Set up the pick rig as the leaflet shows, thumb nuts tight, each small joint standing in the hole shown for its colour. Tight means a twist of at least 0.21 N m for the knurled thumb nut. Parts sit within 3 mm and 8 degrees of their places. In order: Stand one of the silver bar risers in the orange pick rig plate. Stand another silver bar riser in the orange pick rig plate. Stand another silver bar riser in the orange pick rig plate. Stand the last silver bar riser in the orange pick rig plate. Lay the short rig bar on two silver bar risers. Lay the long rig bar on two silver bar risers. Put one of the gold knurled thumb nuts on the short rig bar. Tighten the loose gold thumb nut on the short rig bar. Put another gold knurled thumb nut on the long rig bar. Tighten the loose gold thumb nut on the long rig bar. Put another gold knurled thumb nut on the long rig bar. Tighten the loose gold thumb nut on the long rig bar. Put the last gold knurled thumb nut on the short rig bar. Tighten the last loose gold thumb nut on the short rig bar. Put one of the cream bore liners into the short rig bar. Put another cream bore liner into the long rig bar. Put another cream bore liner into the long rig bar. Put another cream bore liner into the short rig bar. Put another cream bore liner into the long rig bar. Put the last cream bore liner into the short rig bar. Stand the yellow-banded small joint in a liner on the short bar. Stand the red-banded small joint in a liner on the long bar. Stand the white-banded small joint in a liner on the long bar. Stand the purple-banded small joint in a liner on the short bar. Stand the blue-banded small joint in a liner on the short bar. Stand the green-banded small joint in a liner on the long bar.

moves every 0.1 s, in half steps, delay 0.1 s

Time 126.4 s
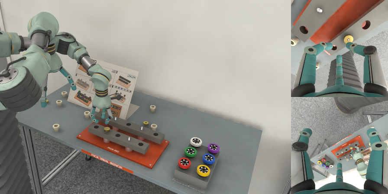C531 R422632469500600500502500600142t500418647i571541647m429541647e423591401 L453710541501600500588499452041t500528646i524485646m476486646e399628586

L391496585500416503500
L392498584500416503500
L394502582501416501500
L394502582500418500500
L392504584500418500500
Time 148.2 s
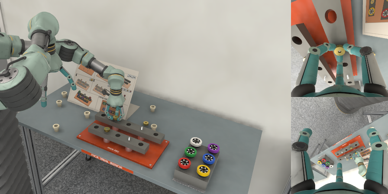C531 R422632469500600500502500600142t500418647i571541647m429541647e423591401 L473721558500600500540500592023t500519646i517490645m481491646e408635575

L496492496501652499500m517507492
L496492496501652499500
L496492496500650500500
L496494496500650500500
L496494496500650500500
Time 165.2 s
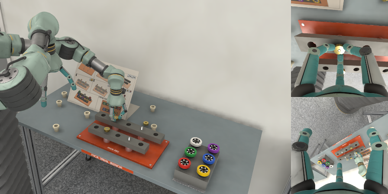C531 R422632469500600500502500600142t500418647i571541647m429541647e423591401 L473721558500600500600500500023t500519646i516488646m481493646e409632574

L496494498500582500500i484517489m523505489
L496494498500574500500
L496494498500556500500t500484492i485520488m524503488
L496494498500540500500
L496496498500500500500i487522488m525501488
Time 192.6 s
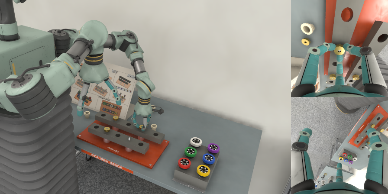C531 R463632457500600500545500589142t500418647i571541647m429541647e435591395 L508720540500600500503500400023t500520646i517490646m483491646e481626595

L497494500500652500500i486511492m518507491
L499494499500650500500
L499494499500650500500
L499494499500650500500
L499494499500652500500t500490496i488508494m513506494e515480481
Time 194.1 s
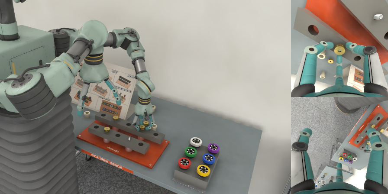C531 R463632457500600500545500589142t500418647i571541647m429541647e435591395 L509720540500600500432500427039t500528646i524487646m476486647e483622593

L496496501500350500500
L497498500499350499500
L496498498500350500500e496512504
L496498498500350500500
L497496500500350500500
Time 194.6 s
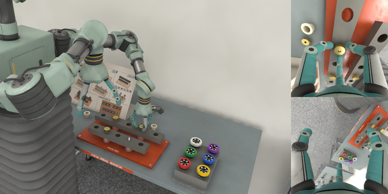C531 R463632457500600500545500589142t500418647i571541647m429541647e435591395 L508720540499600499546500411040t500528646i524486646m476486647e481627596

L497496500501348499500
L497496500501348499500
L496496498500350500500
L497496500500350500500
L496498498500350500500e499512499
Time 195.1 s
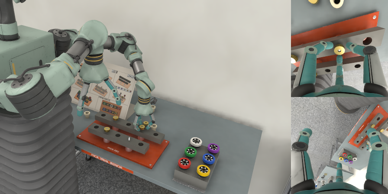C531 R463632457500600500545500589142t500418647i571541647m429541647e435591395 L508720540500600499600500503040t500528646i524486646m476486647e479630597

L499498499500350500500
L497498497500350500500t500498500i498501500m502501500
L499496499500350500500t500497499i496502499m505503498
L497496500500348500500t500497500i498501500m503502500
L497496500500350500500t500496500i496502500m504502500
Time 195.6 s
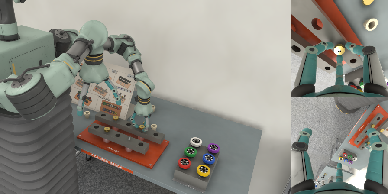C531 R463632457500600500545500589142t500418647i571541647m429541647e435591395 L509720540500600500550500587035t500526646i522488646m478488646e478633598

L496498498500366500500m503501501
L496498498500450500500t500496500i497502500m504502500
L497498500500546500500t500496500i496502500m504502500e507492493
L497496500500620500500t500501500
L497496500500646500500t500498499i497502499m505502498
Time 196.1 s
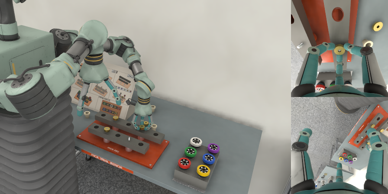C531 R463632457500600500545500589142t500418647i571541647m429541647e435591395 L508720540500600500509500600027t500521647i519489647m481489647e477635598

L497496500500650500500t500493497i491506495m511506494
L497498500501650499500t500487494i485510491m517509490
L497496500501650499500t500487494i484510490m518509490
L497496500500650500500m517509491e512482492
L497494500500650500500i485510492
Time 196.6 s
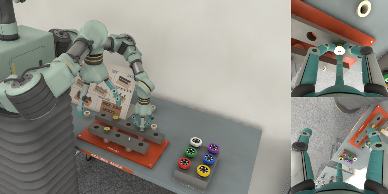C531 R463632457500600500545500589142t500418647i571541647m429541647e435591395 L508720540500600500597500525024t500520645i517489645m483491646e479631597

L497494500500650500500
L497494500500652500500
L497494500500652500500
L497494500500650500500e512482489
L497494500500650500500
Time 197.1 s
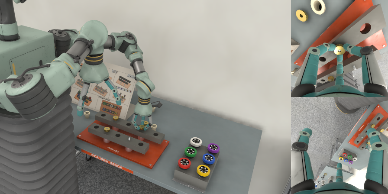C531 R463632457500600500545500589142t500418647i571541647m429541647e435591395 L508720540500600500573500431024t500520646i517489646m483491646e480628596

L499494499500650500500
L499494499500642500500
L499494499500602500500
hold
Lt500490496i488508494m515506493
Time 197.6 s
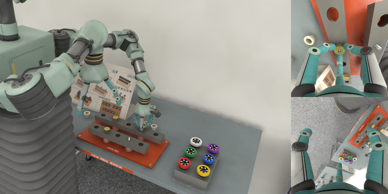C531 R463632457500600500545500589142t500418647i571541647m429541647e435591395 L508720540499600500482500402024t500520646i517489646m483491646e482625595

Lt500492497i491507495m512504495
hold
L497494500499508499500
L497496500499550499500
L497496500500598500500t500491496i489507494m514506493e511486488
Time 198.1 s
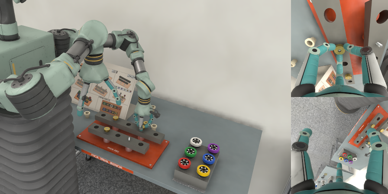C531 R463632457500600500545500589142t500418647i571541647m429541647e435591395 L508720540500600500474500403024t500521646i517489646m483491646e482625595

L499494499500636500500i490506495m512505494
L499494499500648500500
L496494498500650500500t500490496i488507494m514506493
L496494498500650500500t500492497i491506496m511505495
L496494498500650500500t500497499i497502499m504502499
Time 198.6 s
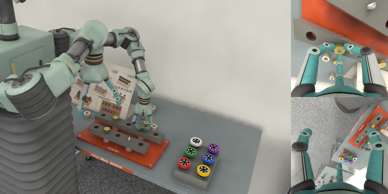C531 R463632457500600500545500589142t500418647i571541647m429541647e435591395 L508720540500600500403500475024t500520646i517489646m483491646e484621593

L497494500500634500500t500501500i501500500m499500500e514478482
L497496500500552500500t500502500i502499500m498499500
L497496500500456500500t500503500i503499500m497498500
L497496500500380500500t500504500i503498500m497497500
L497496500500354500500t500504500i504498500m496497500
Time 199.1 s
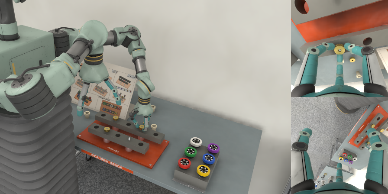C531 R463632457500600500545500589142t500418647i571541647m429541647e435591395 L509720540500600500400500497031t500524646i520487646m479489647e484620592

L497498500500350500500i504499500
L497498500500350500500t500502500
L497498500500350500500m499499500
L497496500501348499500m499499500
L496496498500348500500
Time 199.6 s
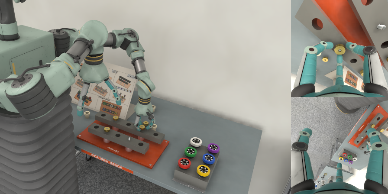C531 R463632457500600500545500589142t500418647i571541647m429541647e435591395 L509720540500600500460500409039t500528646i524486646m476487647e482624595

L496496498500350500500e496512504
L496498498500350500500
L497498500500350500500
L497498500500350500500
L497496500500350500500
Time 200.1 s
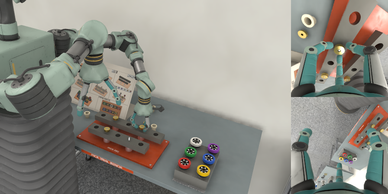C531 R463632457500600500545500589142t500418647i571541647m429541647e435591395 L509720540500600499565500424039t500528646i524486646m476486647e480628596

L497496500501350499500
L496496498500350500500e497514500
L497496500500350500500
L496496498500350500500
L497496500500348500500
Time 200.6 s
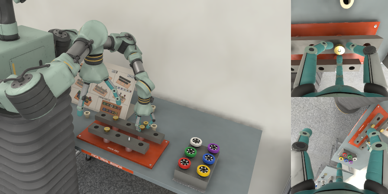C531 R463632457500600500545500589142t500418647i571541647m429541647e435591395 L509720540500600499597500526039t500528646i524486646m476486647e479631597

L496498498500350500500t500498500i498501500m502501500
L497498500500350500500t500497499i495502498m505503498
L496498498500350500500t500498500i497501500m503502500e499514496
L499498499500350500500t500496500i497502500m504502500
L499496499500366500500t500497501i498501501
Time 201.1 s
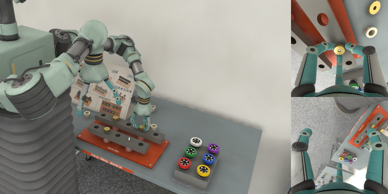C531 R463632457500600500545500589142t500418647i571541647m429541647e435591395 L508720540500600500519500598032t500525646i521488646m479488646e477634598

L497496500500448500500t500496501i497502501m504502501
L497496500500546500500t500496500i496502500m504502500
L497496500500620500500t500499500i499501500m501501500
L497498500500646500500t500495497i493504496m507504496
L497498500500650500500t500490495i487509493m513507493
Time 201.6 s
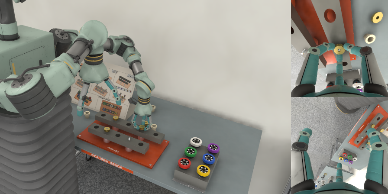C531 R463632457500600500545500589142t500418647i571541647m429541647e435591395 L508720540500600500540500591026t500521647i518489647m481490647e477634598

L497496500500650500500t500486493i483511490m518509490e512482492
L497496500500650500500t500488494i485511491
L497494500500650500500t500488495m517508491
L496494498500652500500
L497494500499652499500
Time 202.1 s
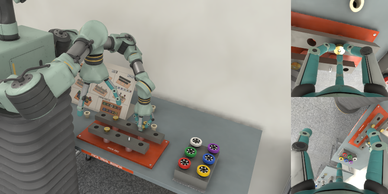C531 R463632457500600500545500589142t500418647i571541647m429541647e435591395 L508720540499600500599501515024t500520646i517489646m482491646e479631597

L497494500499650499500m517507491e512482489
L497494500499650499500
L497494500501650499500
L497494500500650500500
L497494500500650500500
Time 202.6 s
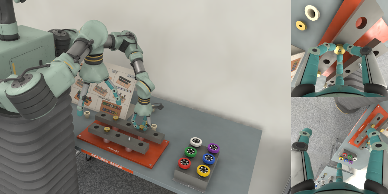C531 R463632457500600500545500589142t500418647i571541647m429541647e435591395 L508720540500600500556500417024t500520646i517490646m482491646e481627596

L497494500500650500500
L497494500500652500500e513482485
L497494500500652500500
L499494499500652500500
L497494500500650500500
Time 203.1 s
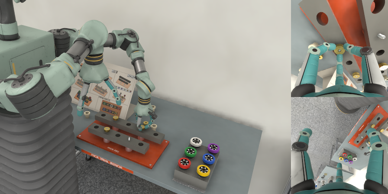C531 R463632457500600500545500589142t500418647i571541647m429541647e435591395 L508720540499600500440500420024t500520646i517490646m483491646e483623594

L497494500500650500500
L497494500500650500500t500490496i489507494m512505494e512480486
L497494500500650500500t500497498i496503498m504502498
L497494500500634500500t500501500i501500500m499500500
L496494498500552500500t500502500i501499500m498499500
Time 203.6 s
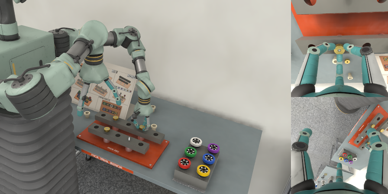C531 R463632457500600500545500589142t500418647i571541647m429541647e435591395 L508720540500600500402500518026t500521646i519490646m482490646e484620592

L496494498500456500500t500503500i502499500m497498500
L496496498500380500500t500504500i503498500m497498500
L497498500500354500500t500504500i504498500m496497500e497514503
L497498500500350500500t500504500i504498500
L497496500500350500500
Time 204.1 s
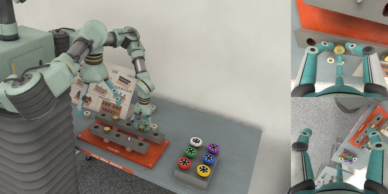C531 R463632457500600500545500589142t500418647i571541647m429541647e435591395 L508720540499600500411500454036t500527646i523487646m477487646e484621593

L497496500500350500500
L497496500501348499500m499499501
L497498500501350499500
L496498498500350500500
L497498500500350500500
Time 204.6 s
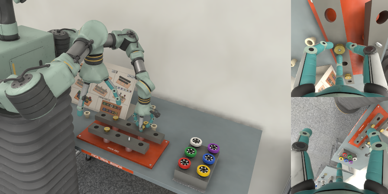C531 R463632457500600500545500589142t500418647i571541647m429541647e435591395 L508720540500600500503500400039t500528646i524487646m476486647e481626595

L497496500500348500500e497514500
L497496500500348500500
L497496500501350499500
L496498498500350500500
L496498498500350500500
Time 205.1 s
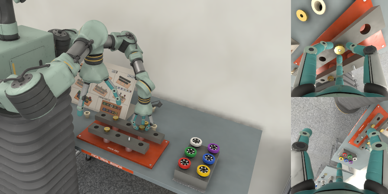C531 R463632457500600500545500589142t500418647i571541647m429541647e435591395 L508720540500600500592500460039t500528646i524487646m476486647e480629596

L499496499500350500500
L499496499501350499500
L497496500500350500500e499510499
L496498498500350500500t500498501i498501501m502501500
L496496498500350500500t500498499i496502499m505503498
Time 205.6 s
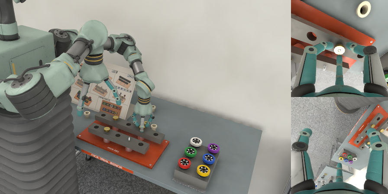C531 R463632457500600500545500589142t500418647i571541647m429541647e435591395 L508720540500600500576500565039t500528646i524487646m476486647e478632598

L497496497500350500500t500498500i498501500m502501499
L497498500500350500500t500496499i495503498m506504498
L497498500500358500500t500500501i501499501m499500501
L497498500500398500500t500498499i496502499m504502499
Lt500501501i502499501m497499501
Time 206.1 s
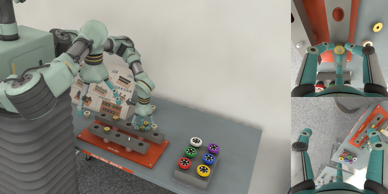C531 R463632457500600500545500589142t500418647i571541647m429541647e435591395 L508720540500600500481500598031t500525646i521488646m480488646e477636598

hold
L497496500500498500500
hold
L497496500500506500500t500496500i497502500m503501500
L497498500500540500500t500494500i496502500m504502500
L496498498500576500500i496502500m504502500
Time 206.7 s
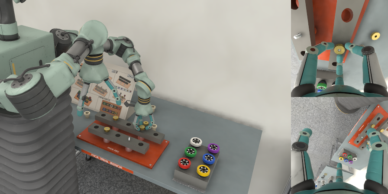C531 R463632457500600500545500589142t500418647i571541647m429541647e435591395 L508720540500600500476500597031t500523647i521489646m479488646e477636598

L496498498501606499500t500496500i496502500m504502500
L497498497501612499500t500495498i494504498m506503498e512484492
L499498499500606500500t500487494i485509492m516509492
L499496499500594500500t500481490i479513486m523512486
L499496499500586500500t500484492i482511489m520510489
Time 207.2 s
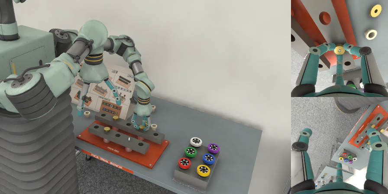C531 R463632457500600500545500589142t500418647i571541647m429541647e435591395 L508720540500600500541500591024t500520647i517490647m482490647e478633598

L496496498500582500500t500486493i483511490m518509490
L497494497500582500500
L496496498500582500500i484511490
L496494498500582500500
L496494498500582500500
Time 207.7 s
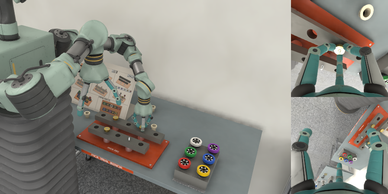C531 R463632457500600500545500589142t500418647i571541647m429541647e435591395 L508721540500600500590500544023t500519646i517490646m482491646e479632597

L497494500500582500500
L497496500500582500500t500485493i483511490m519509490
L496494498500582500500
L496494498500582500500e509488492
L496494498500582500500
